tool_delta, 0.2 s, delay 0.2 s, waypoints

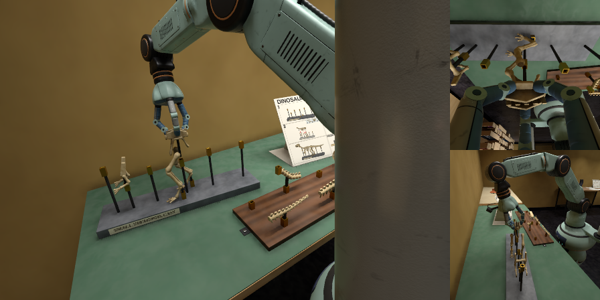R -169 178 595, 12 94 -31, 98 -16 -12, 35, tips 0 -24 146, 21 11 145, -25 15 146. Base. Camera 408, -4 39 92, 100 9 0

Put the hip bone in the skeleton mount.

R498500502499502501486t500508497i491499497m513491495 B500500500
